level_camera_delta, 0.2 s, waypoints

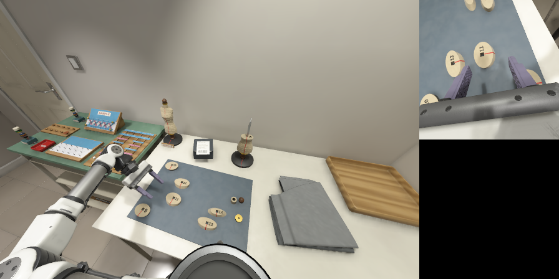R -237 557 328, 66 70 -25, -36 1 -93, 67. Base. Head 9 40. Camera 652, 0 65 76, 100 0 0

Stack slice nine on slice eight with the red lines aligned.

R457514472500501500500 B500500500
